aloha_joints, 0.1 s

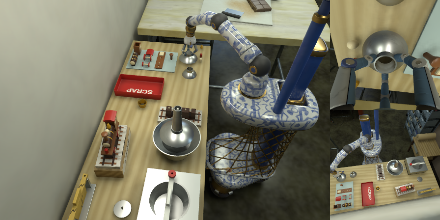R joints 44 65 -13 59 14 58 -38, 453 -467 61, 0 0 -100, 94 -33 0, 45, tips 0 -29 146, 26 17 146, -27 15 146. Torso joints 583. Base. Camera 400 1153 1212, 10 -66 -74, -99 -14 -1
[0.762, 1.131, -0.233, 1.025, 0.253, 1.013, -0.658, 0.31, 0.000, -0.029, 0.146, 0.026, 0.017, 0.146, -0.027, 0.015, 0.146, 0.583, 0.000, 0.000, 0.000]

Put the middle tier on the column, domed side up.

[0.734, 1.017, -0.241, 1.110, 0.241, 1.041, -0.646, 0.21, 0.000, 0.002, 0.130, -0.011, -0.007, 0.121, 0.010, -0.005, 0.122, 0.584, 0.000, 0.000, 0.000]
